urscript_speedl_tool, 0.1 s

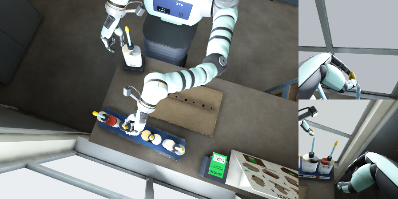R -118 580 318, 18 96 -23, -79 0 -61, 14, tips 13 20 105, 13 58 105, 5 36 62. L -87 657 35, -65 75 -13, -19 1 98, 4, tips 13 -28 104, 13 -52 105, 6 -38 52. Base. Camera 1061, 0 98 21, 100 0 0

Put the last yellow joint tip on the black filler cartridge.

speedl(in_tool([0.000, 0.000, 0.000, 0.00, 0.00, 0.00]), a=5) # right
rq_move(209) # right
set_thumb([0.000, 0.000, 0.000]) # right
set_index([0.000, 0.000, 0.000]) # right
set_middle([0.000, 0.000, 0.000]) # right
speedl(in_tool([0.017, 0.035, 0.030, -0.04, 0.03, -0.03]), a=5) # left
rq_move(255) # left
set_thumb([0.000, 0.000, 0.000]) # left
set_index([0.000, 0.000, 0.000]) # left
set_middle([0.000, 0.000, 0.000]) # left
set_base([0.000, 0.000, 0.00])
